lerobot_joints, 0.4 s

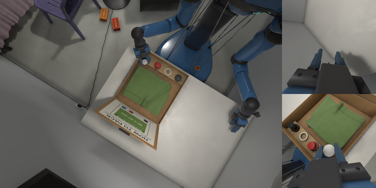R joints 39 -11 126 40 -107 -70, 384 -291 125, 43 44 -79, 72 -70 0, 35. L joints 22 1 125 3 -87 -95, 512 380 184, 60 19 -78, -75 -22 -63, 44. Torso joints 676. Base. Camera 641 -193 1445, -5 -2 -100, -45 89 0
{"right_j1.pos": 39.4, "right_j2.pos": -10.6, "right_j3.pos": 126.4, "right_j4.pos": 39.5, "right_j5.pos": -107.2, "right_j6.pos": -70.0, "right_grip.pos": 37, "left_j1.pos": 22.3, "left_j2.pos": 1.3, "left_j3.pos": 125.0, "left_j4.pos": 3.0, "left_j5.pos": -87.4, "left_j6.pos": -94.9, "left_grip.pos": 46, "t1.pos": 676.2, "forward.pos": 0.0, "left.pos": 0.0, "turn_left.pos": 0.0}

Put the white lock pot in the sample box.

{"right_j1.pos": 39.0, "right_j2.pos": -10.1, "right_j3.pos": 125.6, "right_j4.pos": 39.3, "right_j5.pos": -107.0, "right_j6.pos": -69.9, "right_grip.pos": 34, "left_j1.pos": 21.8, "left_j2.pos": 1.7, "left_j3.pos": 124.3, "left_j4.pos": 2.7, "left_j5.pos": -87.3, "left_j6.pos": -94.6, "left_grip.pos": 46, "t1.pos": 676.2, "forward.pos": -48.6, "left.pos": 25.9, "turn_left.pos": -4.3}
